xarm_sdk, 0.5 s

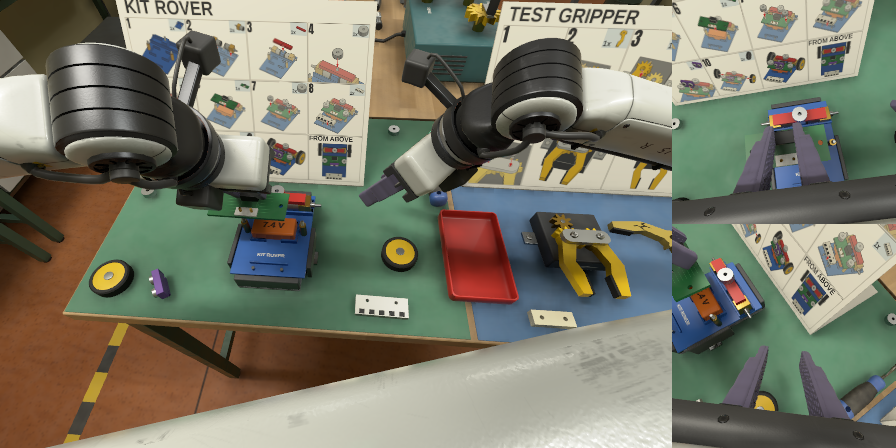R 440 -146 96, 41 29 -86, 56 -83 -1, 43. L 452 51 126, 48 -13 -87, -28 -96 -1, 25. Base. Head -11 56. Camera 139 -15 470, 55 -11 -83, -20 -98 0
right.set_servo_cartesian([440.1, -146.0, 96.5, -179.6, -30.2, 34.1])
right.set_gripper_position(286)
left.set_servo_cartesian([452.3, 51.1, 125.6, -179.6, -30.0, -16.3])
left.set_gripper_position(165)
base.move(0.0, 0.0, 0.0)
head.move(-11.5, 56.0)

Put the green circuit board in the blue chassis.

right.set_servo_cartesian([569.4, -226.9, 79.0, -179.9, -33.5, 8.6])
left.set_servo_cartesian([444.9, 25.2, 103.3, -179.9, -29.9, -15.5])
left.set_gripper_position(3)
